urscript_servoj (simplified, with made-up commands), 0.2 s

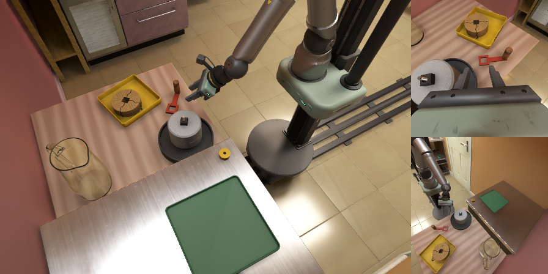R joints -8 21 -2 122 -84 30 -59, 574 -53 144, 54 -45 -71, -64 -76 -1, 45. Torso joints 525. Base. Camera 858 595 944, -25 -48 -84, -88 48 0
servoj([-0.1434, 0.3601, -0.0362, 2.1320, -1.4724, 0.5198, -1.0283])
rq_move(150)
set_torso([0.525])
set_base([0.000, 0.000, 0.0000])

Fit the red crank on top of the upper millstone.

servoj([-0.0899, 0.3728, -0.0863, 2.1703, -1.5629, 0.4647, -0.9572])
